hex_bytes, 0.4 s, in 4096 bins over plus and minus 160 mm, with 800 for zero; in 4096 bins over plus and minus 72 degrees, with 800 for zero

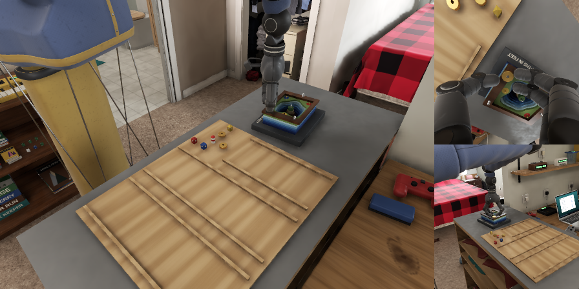R 154 483 790, 1 100 1, 15 -1 99, 24, tips 0 -24 159, 15 22 160, -15 23 160. Camera 1438, -2 63 78, 100 4 0

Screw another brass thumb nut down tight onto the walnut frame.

91B70D71B7FC7FD583D68800800800800800800800800800
